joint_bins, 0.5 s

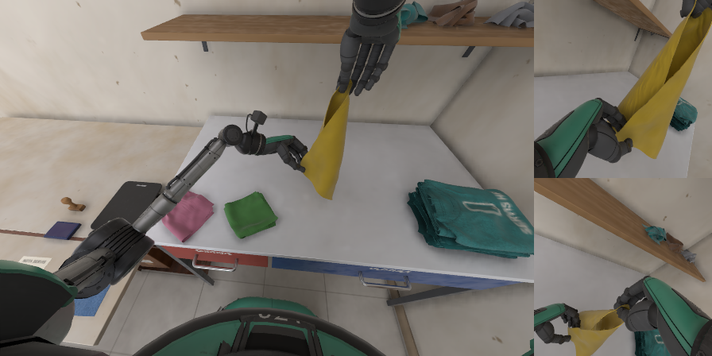R joints 112 37 -82 106 70 -105 88, 494 -108 1197, 2 0 -100, 91 -42 1, 0, tips 17 49 121, 25 54 125, 4 54 126, -12 48 121, -27 50 110. L joints 36 22 -35 95 77 -59 24, 480 -60 985, -38 -73 -56, -89 46 0, 18, tips 15 -31 124, 21 -64 125, 4 -64 125, -13 -63 122, -28 -65 110. Torso joints 302. Base. Head 6 46. Camera 110 8 1353, 64 7 -76, 10 -99 -1

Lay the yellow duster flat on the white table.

128 128 128 128 128 128 128 0 128 128 128 128 128 128 128 128 128 128 128 128 128 128 128 128 128 128 128 128 128 128 34 128 125 127 128 130 128 128 130 128 128 130 128 128 131 128 128 128 128 128 128 128
